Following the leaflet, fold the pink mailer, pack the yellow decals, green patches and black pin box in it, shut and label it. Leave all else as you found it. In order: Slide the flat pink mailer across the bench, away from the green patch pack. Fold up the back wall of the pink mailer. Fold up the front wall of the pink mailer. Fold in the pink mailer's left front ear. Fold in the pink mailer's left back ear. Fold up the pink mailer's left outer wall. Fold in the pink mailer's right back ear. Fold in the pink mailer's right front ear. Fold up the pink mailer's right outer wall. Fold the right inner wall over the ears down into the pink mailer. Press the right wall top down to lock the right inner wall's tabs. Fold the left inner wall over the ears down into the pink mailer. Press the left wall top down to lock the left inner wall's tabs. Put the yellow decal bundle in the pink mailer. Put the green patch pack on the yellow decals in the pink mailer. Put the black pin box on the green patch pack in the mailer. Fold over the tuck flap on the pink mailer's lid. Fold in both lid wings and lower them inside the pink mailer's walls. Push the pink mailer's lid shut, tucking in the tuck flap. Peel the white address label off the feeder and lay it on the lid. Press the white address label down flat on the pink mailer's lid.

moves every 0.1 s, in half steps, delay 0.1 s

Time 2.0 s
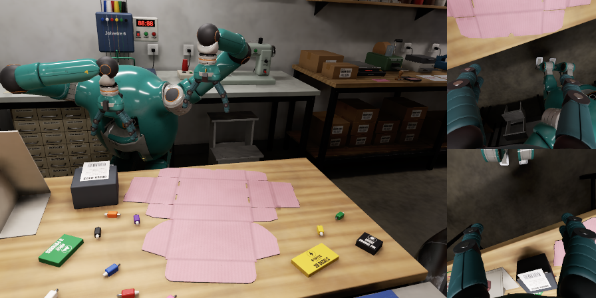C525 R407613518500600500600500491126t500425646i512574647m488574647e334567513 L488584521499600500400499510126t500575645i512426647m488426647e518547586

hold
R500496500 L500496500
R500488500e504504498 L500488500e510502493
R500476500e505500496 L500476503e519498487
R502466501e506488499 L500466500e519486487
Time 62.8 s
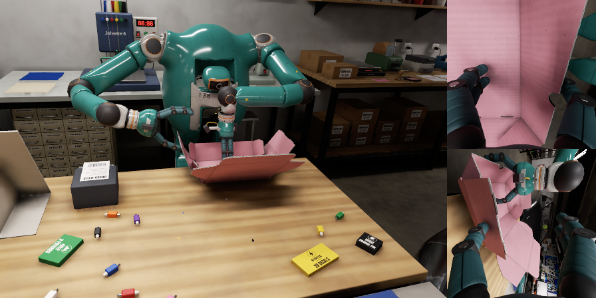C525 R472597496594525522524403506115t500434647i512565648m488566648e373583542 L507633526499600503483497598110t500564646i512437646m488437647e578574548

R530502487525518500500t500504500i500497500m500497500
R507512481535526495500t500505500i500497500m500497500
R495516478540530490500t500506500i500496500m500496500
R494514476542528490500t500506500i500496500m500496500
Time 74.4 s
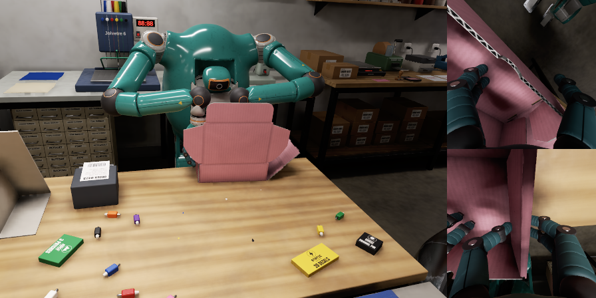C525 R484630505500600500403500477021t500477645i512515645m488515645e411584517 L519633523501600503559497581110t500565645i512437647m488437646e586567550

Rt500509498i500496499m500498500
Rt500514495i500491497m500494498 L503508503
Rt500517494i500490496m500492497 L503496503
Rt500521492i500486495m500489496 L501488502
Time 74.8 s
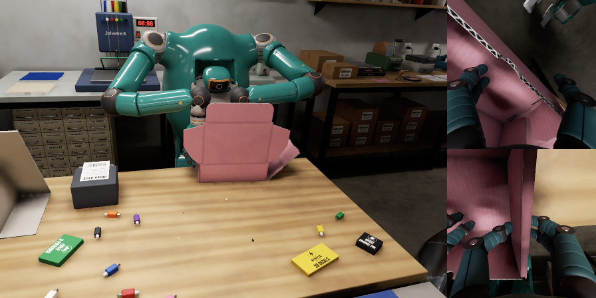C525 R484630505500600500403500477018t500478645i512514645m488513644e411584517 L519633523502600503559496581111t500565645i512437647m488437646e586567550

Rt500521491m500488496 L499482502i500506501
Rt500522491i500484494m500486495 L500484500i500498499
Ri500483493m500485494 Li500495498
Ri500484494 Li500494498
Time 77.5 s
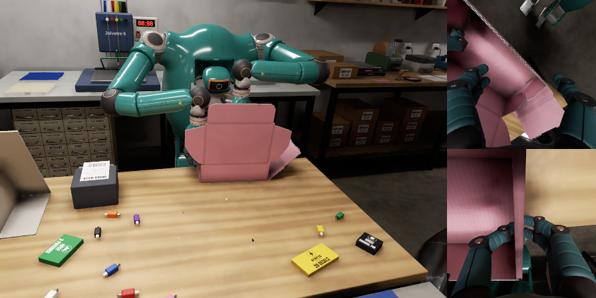C525 R484631505500600500403500477004t500486644i512508645m488507644e411584517 L520610525503600504560495580107t500563646i512438647m488438646e588555548

R502456501t500498500i500503500m500503500 L561466510489518520500t500493501i500507501m500507501
R500436500t500498499i500503499m500503499 L568462510486520521500t500502500i500502500m500502500
R499426502m500502500e501454480 L570462510486520521500t500499500i500503500m500504500
R500436500e498444477 L572460509486520521500t500499499i500503499m500503499
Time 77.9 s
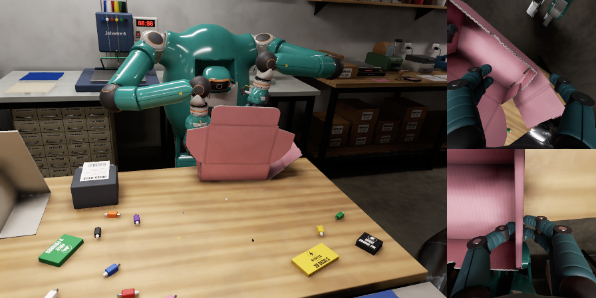C525 R484620506500600500403500477010t500483644i512511645m488510644e411579515 L534602527487599495570513570097t500558646i512443647m488443647e605552562

R500458500502496501500t500500501i500505501m500505501e497448481 L572462509486522523500t500497499m500504499
R502482501503480503500t500499501i500506501m500507501e500458485 L574466509486522523500t500497500i500504500m500504500
R503492497503458505500i500506502m500507502e504456486 L577470508484520523500t500497500i500505500m500505500
R503498495504434507500t500498501e512462487 L579484505484520523500t500497500i500505500m500505500
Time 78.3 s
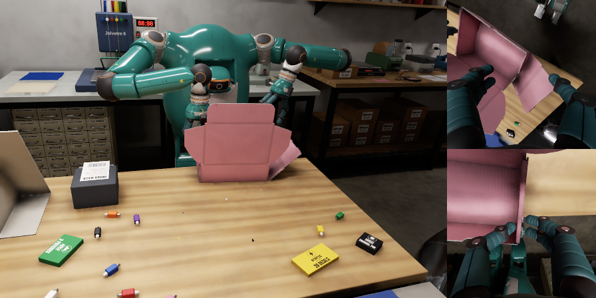C525 R484612505498600500406499467016t500482645i512516645m488515645e411568510 L549594529469594487576533556090t500555646i512447647m488448646e620548584

R503500495506416510500m500503501e519454484 L581502501486522521500t500497500i500505500m500505500
R503500495507406512500 L579518498487520519500t500497500i500505500m500504500
R502498492507404512500i500501500e525470490 L576530495487518517500t500493500i500505500m500505500
R503500495507404512500e525474492 L572542494488516515500t500496500i500505500
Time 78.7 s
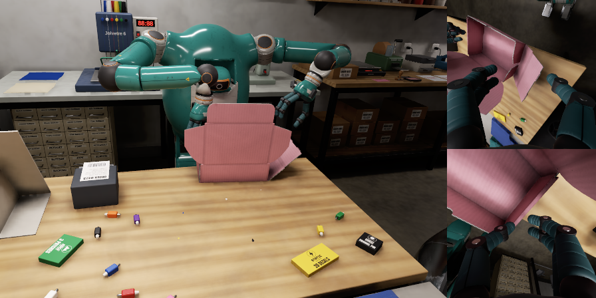C525 R485612504492600501436495423021t500480645i512518647m488518646e415559507 L563594529454587484577549542082t500552646i512452647m488453646e626546604

R503500495505410512500e523460492 L570546494488516515500t500493500i500505500m500505500
R502506499504430509500 L568548495490516514500t500498500i500504500m500504500
R502510499505452505500 L566548495490516514500t500494500i500505500m500505500
R502516499503474503500 L560544493490514514500t500499500
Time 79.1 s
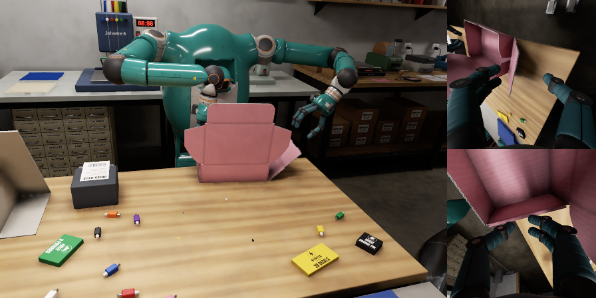C525 R485612504483599496499496400021t500480645i512519647m488519646e420553506 L580604527440578483573563527070t500545646i512458647m488458646e626551611

R501520498 L553538495491512512500t500490499i500509499m500509499
R498522499 L540528496494510509500t500495500i500504500m500504500
R498520501 L527518499497506505500t500495500e498512491
R498526499 L513510499t500495500i500504500m500504500
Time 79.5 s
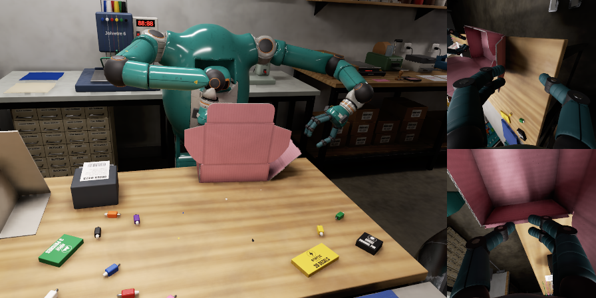C525 R485615503483598496506497400021t500481645i512519647m488519646e420554506 L590611526431571484569571517056t500538645i512465646m488465646e626559610

R499532498t500498501 Lt500489498i500509499m500509499
R497530497t500497502 L499500496t500499500i500499500m500500501
R497528497t500498502i500498500m500499500 Li500497500
Rt500501501i500495499m500496499 Lt500505501m500495501
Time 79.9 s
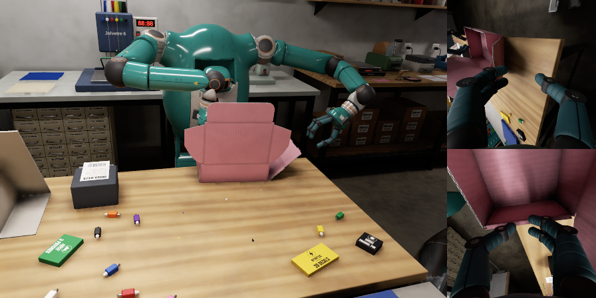C525 R486616504483599497507498400019t500483643i512519646m488519646e421555506 L591612527431571484569571517047t500533645i512468646m488468646e626559609

Rt500505499i500492498m500493498
Rt500507499i500491498m500492498
R495526495m500495498 Lt500501500
Rt500493505i500506502m500506502 L502496494
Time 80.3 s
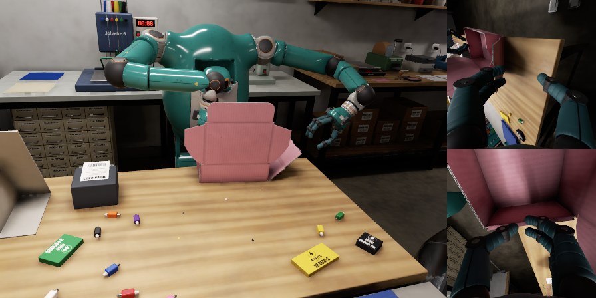C525 R486617505483599498507499400008t500487641i512512644m488512645e421556506 L591612527431571484569571517054t500536645i512465646m488465647e626559609

Rt500491506 L502496492
Rt500489507i500507502 L500496492
Rt500489507 L500498494
Rt500489506
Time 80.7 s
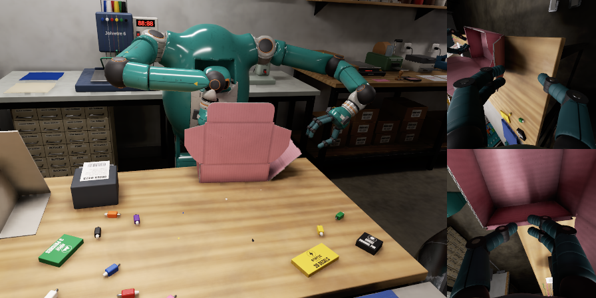C525 R486616504483599497507498400017t500485643i512518646m488518647e421556506 L591611526431571484569571517054t500537645i512465646m488465647e626559609

Rt500488506
R495526497t500487506i500502500m500501500 L499498496499502502500
R494508498t500486506e498494499 L486490482496504514500
R498488499498500499500t500485505i500501500 L469480467495506528500
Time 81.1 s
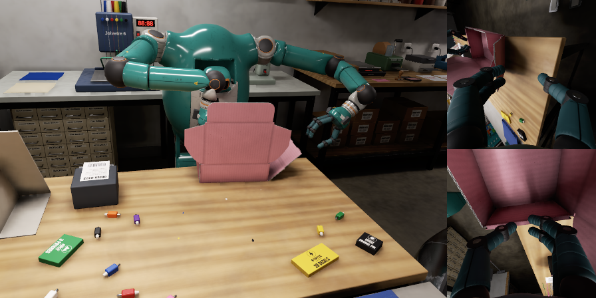C525 R486616503483599497506498400019t500483645i512519647m488519647e421555506 L590611526430570484568572516054t500537645i512465646m488465647e625560608

R515478504499494496500t500485504 L452472454492510539500
R539476508499488487500t500492501 L440468447490512547500
R567484514501482482500t500505498 L435492458494508540500
R580500517504474478500t500509497 L432520474497504528500e473548468
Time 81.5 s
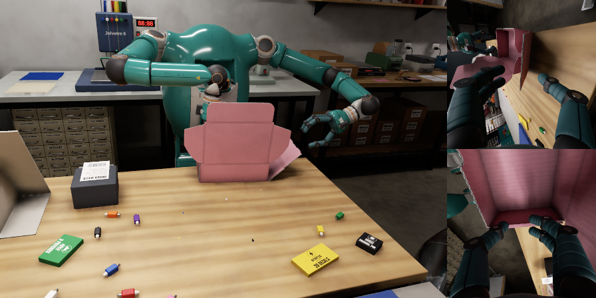C525 R491611504489599496512498401034t500469649i512520647m488520647e422553505 L579604516412545486544589507054t500537645i512465646m488465647e622569599

R563530513503472482500t500509497 L443530487498502516500
R531564506503474490500 L460528494497500510500
R510588503501476496500 L478518496
R502592501501478498500 L492508498
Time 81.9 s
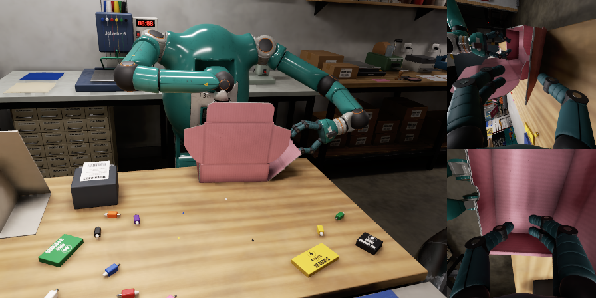C525 R503618507500600497529498404025t500478646i512520647m488520647e428558506 L569609513407535487534594505054t500537645i512465646m488465647e617578594

R500572500501486498500
R500548500500494500500
R499534502
R499530502 L498502501
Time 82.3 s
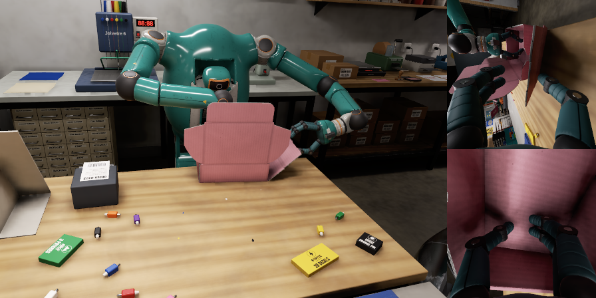C525 R503633507501600497540497408024t500479645i512520647m488520647e428566507 L568609513407534486534594504054t500537645i512465646m488465647e617579594

R498528499 L484490498500500506500
R498528499 L471476492498500514500
L467470491498500524500
Rt500500501i500499500m500499500 L469472492496500532500
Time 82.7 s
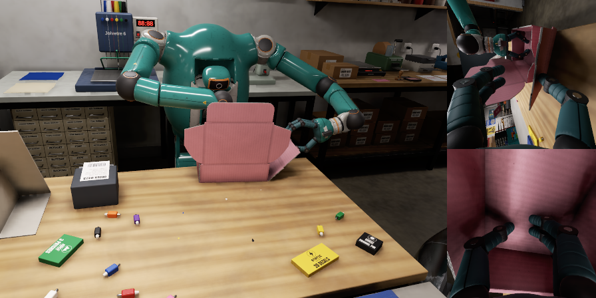C525 R503633507501600498540498408023t500480644i512520646m488520646e428567508 L564606512405528486527596504055t500537645i512465646m488465647e616580594

Rt500503500i500496499m500496499 L467480491495500536500e468558498
Rt500506498i500494498m500494498 L461486492494500538500e453574496
Rt500507498i500493498m500493498 L451502491494500538500e444578493
Rt500508499i500494499m500494499 L447520490495500534500e436576491
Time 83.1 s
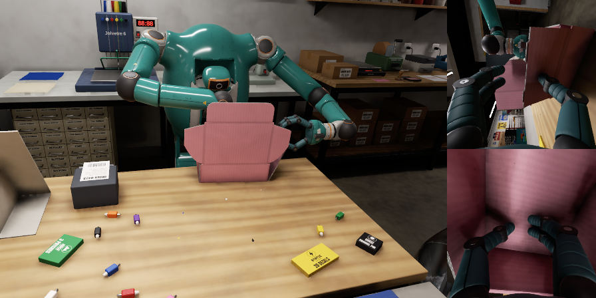C525 R503634507501600498540498408019t500481643i512517645m488517645e428567508 L556601511401501486501600500055t500537645i512465646m488465647e609591593

Rt500508499i500495499m500495499 L455540490e447554490
L471554492500500500500
Rt500502500i500499500m500499500 L485548494503500482500
Rt500499502i500502502m500502502 L492540498504500468500
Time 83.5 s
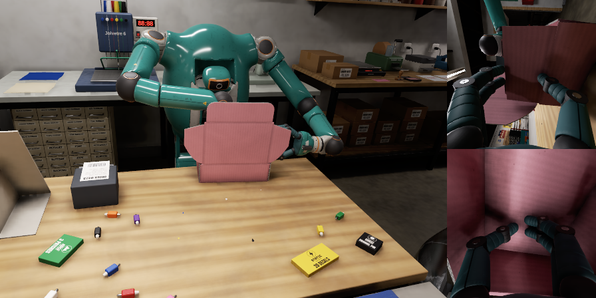C525 R503634507501600498540497408008t500487641i512512644m488512644e428567508 L548610510401492486492600499053t500536645i512465646m488465647e599603591

Rt500497503i500504502m500504502 L502524499506500462500
Rt500495503i500505502m500505502 L509516498506500462500
Ri500506502m500506502 L507508498506500462500
Rt500494503 L499500496506500462500
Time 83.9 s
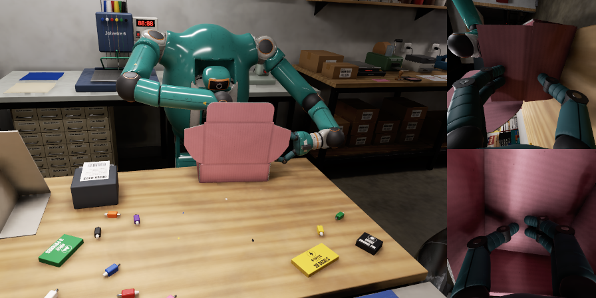C525 R503634507501600497540497408008t500487641i512513644m488512644e428567508 L548616510403519486519598503054t500536645i512465646m488464647e603598592

Rt500493504i500506503m500506503 L493496496506500462500m500500499e533454494
L489494495503500464500e530452489
Rm500507503 L485494494505500464500
Ri500507503 L483496493506500462500
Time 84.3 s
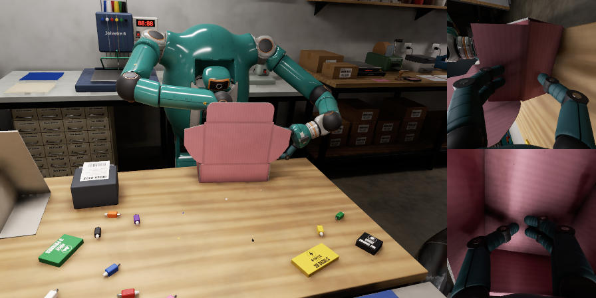C525 R503634507501600497540497408008t500487642i512513644m488512644e428567508 L546615510412546487545589506055t500537645i512465646m488464646e610589591

Rt500492504 L483498493506500462500i500499501
L483502495506500462500
L483506495506500462500
L485508494506500462500i500498501m500500501
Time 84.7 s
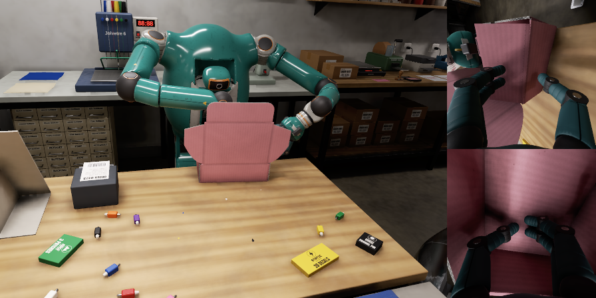C525 R503634507501600497540497408008t500487642i512513644m488513644e428567508 L543616509428569490568573510054t500537645i512466646m488464646e613580585

L487508494506500462500
L487508494505500464500i500497501
L489510495506500462500
L493512496506498462500
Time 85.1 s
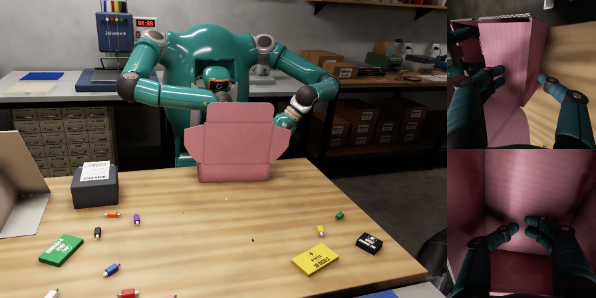C525 R503634507501600497540497408008t500487642i512513644m488513644e428567508 L541618509450586493585551512055t500537645i512465647m488464647e611573577

L495516497506498462500
L499522498506500462500i500499500
L499530498506500462500t500496499i500504499m500504499
L501538498506500462500t500493499i500507499m500506499
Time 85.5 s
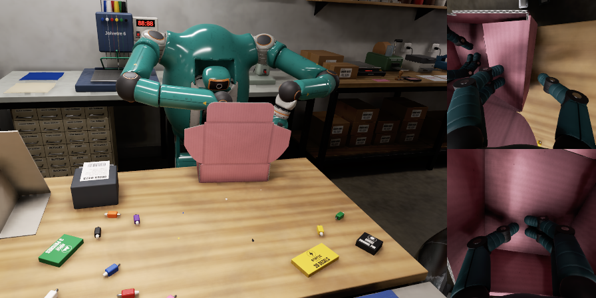C525 R503634507501600497540497408008t500487642i512513644m488513644e428567508 L541621509476597496596525514056t500536645i512463647m488464647e606568568

L501540498505500464500t500494499i500505499m500505499
L501540498506500470500t500502501i500500501m500500501
L502526499503500482500t500504501
L502512499502500492500m500498501
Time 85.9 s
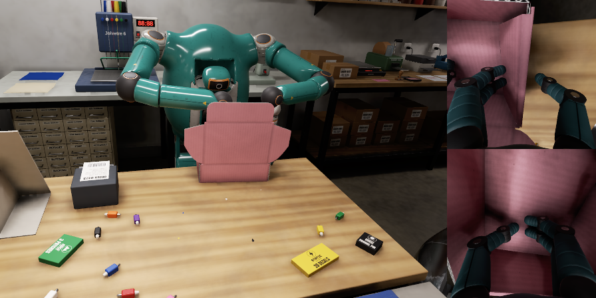C525 R503634507502600497540497408008t500487642i512513644m488513644e428567508 L541629509498600500599502514049t500533645i512466647m488466646e598568559

hold
Li500501500
Lt500498500
L501502498t500495499i500504499m500504499
Lt500494499i500505499m500505499
Lt500495499i500506499m500506499
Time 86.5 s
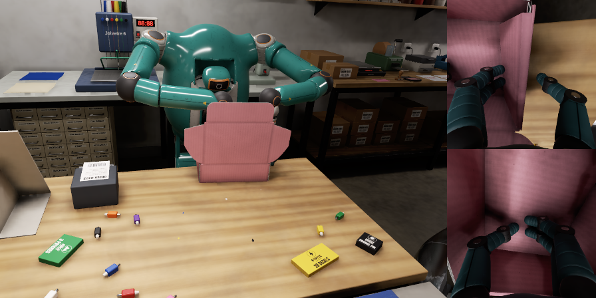C525 R503634507501600497540497408008t500487642i512513644m488513644e428567508 L541629509500600500599500514051t500533645i512465647m488465647e597568558

Lt500496499i500506499
Lt500497500m500506500
Lt500497500i500505499
Li500505499m500505499
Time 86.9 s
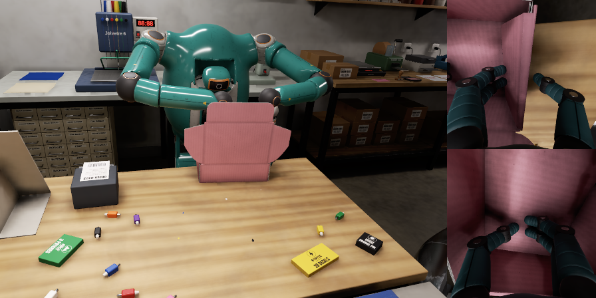C525 R503634507501600497540497408008t500487642i512513644m488513644e428567508 L541629509500600500599500514042t500528644i512468646m488468646e597568558

Lt500498500i500506500m500505499
Lt500498500m500506499
L503502497t500498500i500505500
Lt500498500i500505499m500505499
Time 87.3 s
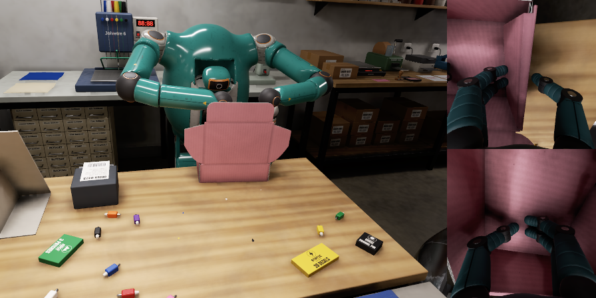C525 R503634507501600497540497408008t500487642i512513644m488513644e428567508 L541629509500600500599500514037t500525644i512471646m488471646e597568558

Lt500498500i500505499m500505499
Lt500498500i500505499
Lt500497499i500506499m500505499
Lt500497499i500506499m500506499
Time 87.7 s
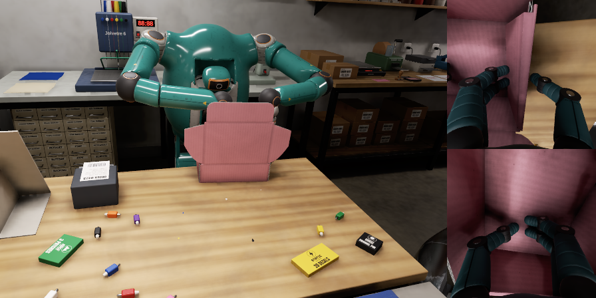C525 R503634507501600497540497408008t500487642i512513644m488513644e428567508 L541629509500600500599500514033t500523644i512473646m488473646e597568558

Lt500496499i500507499m500507499
Lt500496499i500507498m500507499
Lt500495499i500508498m500507499
Lt500495499i500509498m500508498
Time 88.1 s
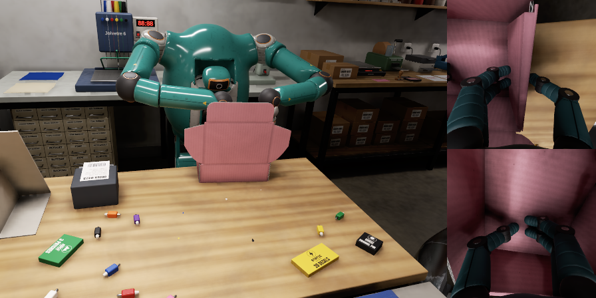C525 R503634507502600497540497408008t500487642i512513644m488513644e428567508 L541629509500600500599500514026t500519643i512475646m488475646e597568558

Lt500495499i500509498m500509498
Lt500495499i500510498m500510498
Lt500494498i500510498m500510498
R496520499 Lt500493498i500511498m500511498
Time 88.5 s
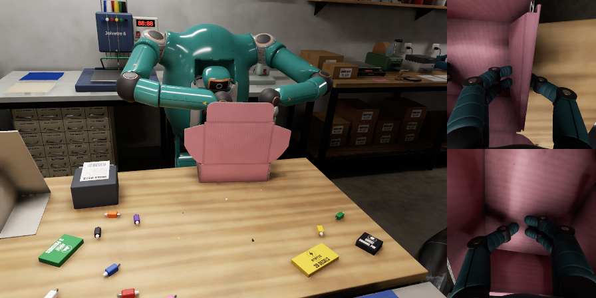C525 R503634507502600497540497408008t500487642i512513644m488513644e428567508 L541629509500600500599500514020t500515643i512478646m488478646e597568558

R497512497 Lt500492497i500512497m500511497
R497500497 Lt500491497m500512497
R496492499 L507502498t500490496i500513496m500513496
R498488501e499486498 Lt500489496
R500490500t500497501m500502500 Lt500487495i500514496m500514496
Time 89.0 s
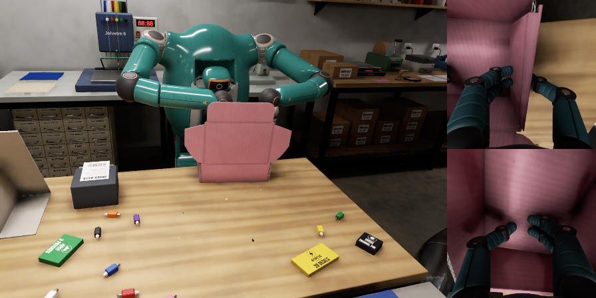C525 R503633507501600498540497408019t500482645i512518646m488518646e428567507 L542629509500600500599500514019t500516643i512479646m488479646e597568558

R500496500i500501500m500501500 Lt500486494
Lt500484493i500514495m500514495
hold
Lt500482492i500515495m500515495
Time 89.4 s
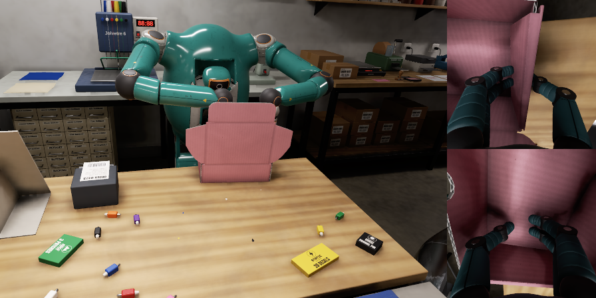C525 R503632507501600497540497408023t500479646i512520647m488520646e428565507 L542629509500600500599500514018t500516644i512480646m488480646e597568558

R500500500
R499482502 Lt500481491i500517494m500517494
R499458504
R500436506 Lt500480491i500517494m500517494
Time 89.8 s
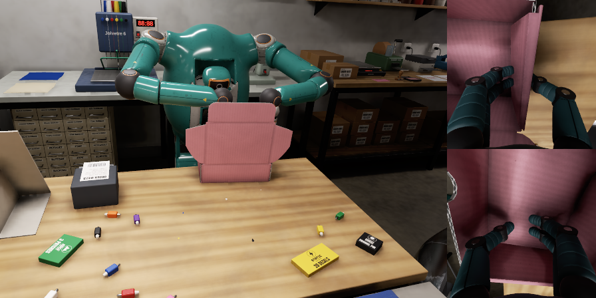C525 R503631507501600497540497408023t500479646i512520647m488520646e428564507 L542629509500600500599500514017t500515644i512481646m488481646e597568558

R501424504
R499434504 Lt500481491i500516494m500516494
R499454504
R499478502 Lt500483491i500515494m500515494
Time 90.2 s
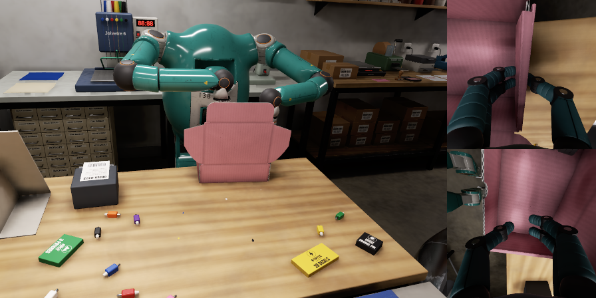C525 R503615508501600497540497408023t500479646i512520647m488520646e427557505 L542629509500600500599500514008t500510642i512485645m488485645e597568558

hold
hold
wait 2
L499502502
L499504504
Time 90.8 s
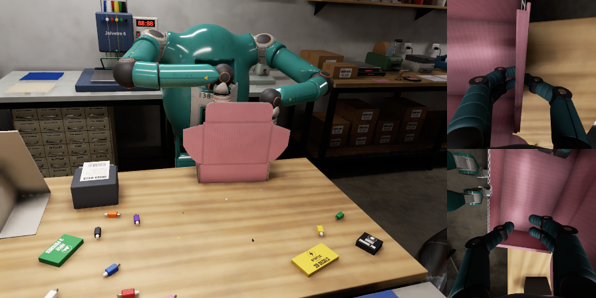C525 R503612508501600497540497408023t500479646i512520647m488520646e427555505 L542630509500600500599500514004t500508642i512487645m488487645e597568558

L499506504
hold
R500502500 L499502502
hold
R498502499 L498502499
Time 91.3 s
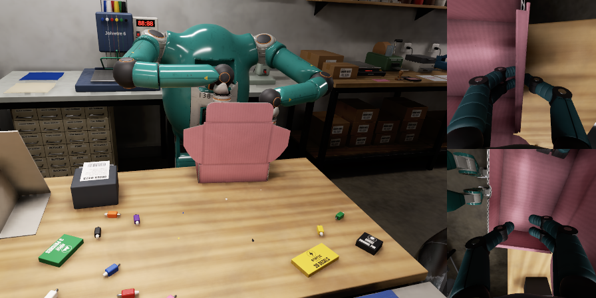C525 R503612508501600497540497408023t500479646i512520647m488520646e427555505 L542630509500600500599500514004t500508642i512487645m488487645e597568559

R482502499 L490502485500498500500
R458500495 L478502467
R439500490 L469502452500496500500
R426500489e427488511 L465502445500494500500
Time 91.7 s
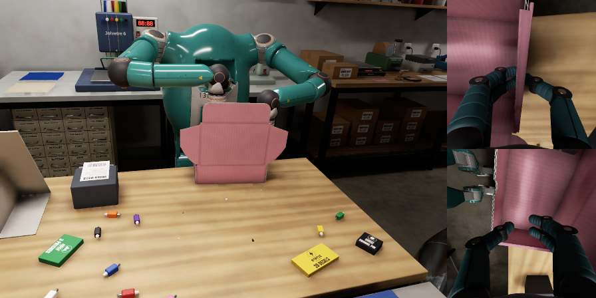C525 R499612508501600497540497408023t500479646i512520647m488520646e423555506 L540630506500600500599500515004t500508642i512488645m488487645e595568556

R420502489e422486514 L464502443500494500500
R420500489 L465500443498494499500
R420502489 L465502445
R423498488 L465500443499496498500
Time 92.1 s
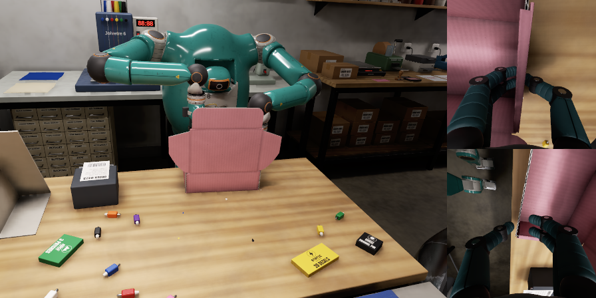C525 R482613505501600497540497408023t500479646i512520647m488520646e407553509 L532630494499600500598500519004t500508642i512488645m488487645e583568548

R422500490 L465500445501494498500
R422500490 L465500445500494500500
R423500488 L465500445498494499500
R423502488 L467500446498494499500
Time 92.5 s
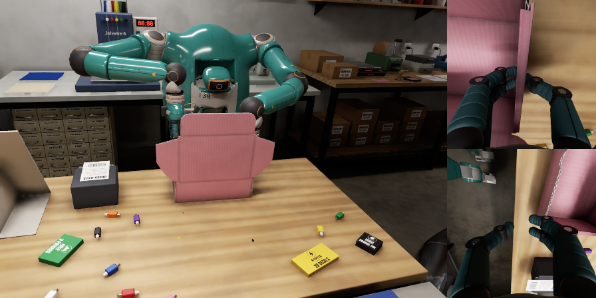C525 R463612502501600497540497408023t500479646i512520647m488520646e391550515 L523630481500600501597500523004t500508642i512488645m488487645e569566542

R434502491 L471500453498496499500
R452500493 L475500460498496499500t500487494i500511496m500512496
R474500497 L486500476t500494498i500505499m500505499
Lt500501500i500499500m500499500
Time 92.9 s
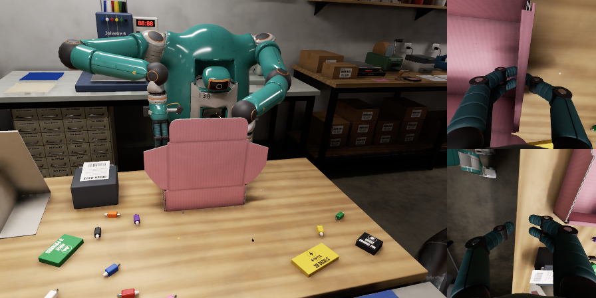C525 R451612500501600497540497408023t500479646i512520647m488520646e379547523 L517630472500600500596500526004t500508642i512487645m488487645e552564538

Lt500502500i500498500m500498500
hold
hold
Lm500500499
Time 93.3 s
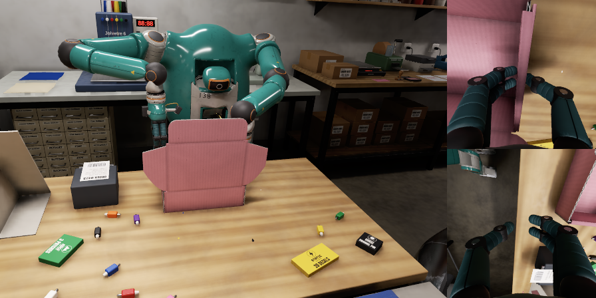C525 R450612500501600497540497408023t500479646i512520647m488520646e378546524 L517630471500600500596500526009t500511642i512485645m488484646e550563538

Lt500500499
L500500500
L500482500
L500460500
L500438500
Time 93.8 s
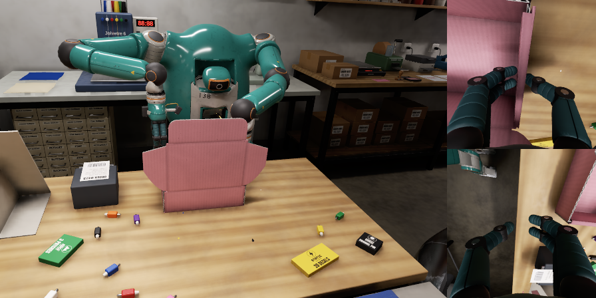C525 R450613500501600497540497408023t500479646i512520647m488520646e378546524 L517628471500600500596500526009t500511642i512485645m488484645e551563537

L499426502e514458493
L499434502
L500454500500498500500t500502501i500499500
L498478499500484500500t500505502i500498500m500499501
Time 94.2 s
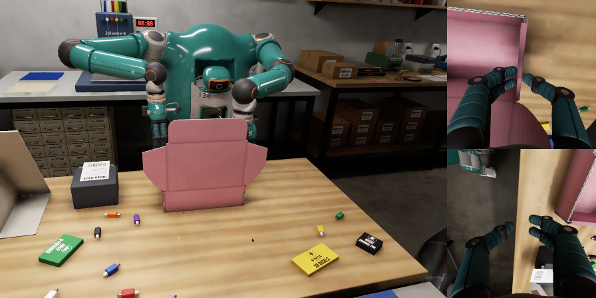C525 R450612500501600497540497408023t500479646i512520647m488520646e378546524 L517614471500600500596500526009t500511641i512485645m488484645e554555536

L500490500499464498500t500507503i500497501m500498501
L499498504495438495500t500506503i500497501m500497502
L497500505493418494500t500504502m500498501
L497500503494408492500t500503501
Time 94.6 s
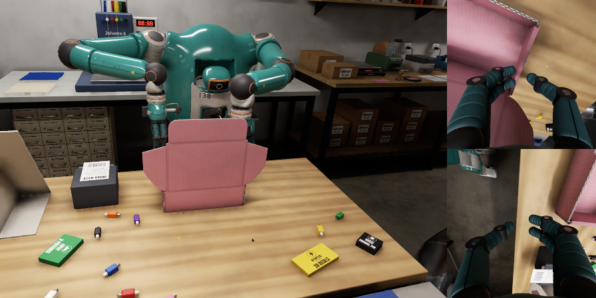C525 R450613500501600497540497408023t500479646i512520647m488520646e378546524 L517611472504600498582498557018t500518645i512482646m488482646e554554536

L495500503494404492500
L495500503494404492500e478494498
L497500503492402492500
L497500503492404492500
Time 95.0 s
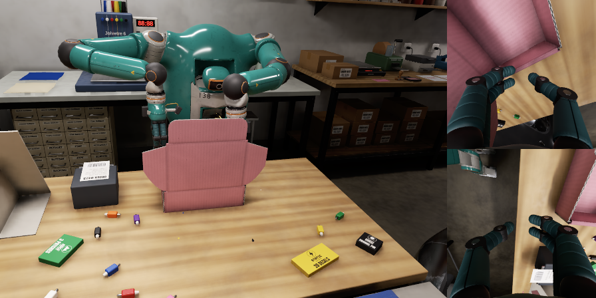C525 R450613500501600497540497408023t500479646i512520647m488520646e378546524 L517611472512599499525498597021t500520645i512482646m488482646e550554536

L497500503493408494500
L497504503495426495500
L499508502495448495500
L500514500497472497500
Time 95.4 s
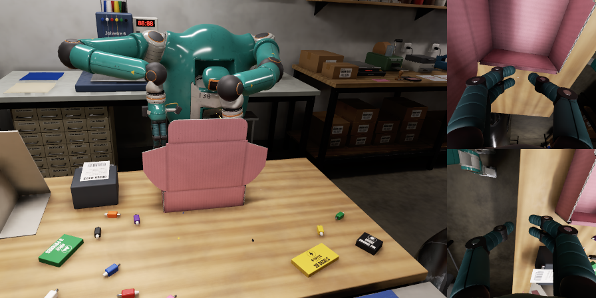C525 R450612500501600497540497408023t500479646i512520647m488520646e378546524 L516612473516599504465502594021t500520645i512482646m488482646e543554536

L500520500
L500522500500498500500
L500522500
L500520500
